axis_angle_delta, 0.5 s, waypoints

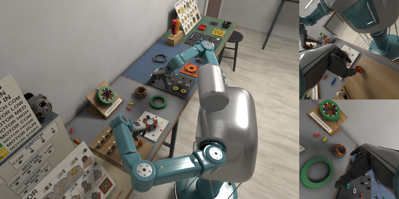R 468 -299 124, 0 0 -100, 97 -26 0, 72, tips 16 -12 123, 15 106 124, 6 43 74. L 473 112 80, 0 0 -100, 55 83 0, 13, tips 15 -27 124, 15 -67 126, 6 -44 74. Base. Camera 245 750 1062, 18 -68 -71, -97 -26 0

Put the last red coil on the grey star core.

right position: 0.0 0.0 0.0; thumb: 0.0 0.1 0.0; index: 0.0 0.1 0.0; middle: 0.0 0.0 0.0
left position: 0.0 0.1 -3.2; rotation: 0.00 0.04 1.00 1.5; gripper: 0.5; thumb: 0.0 -0.5 0.0; index: 0.0 0.6 0.0; middle: 0.0 0.0 0.0
base: 0.0 0.0 0.0
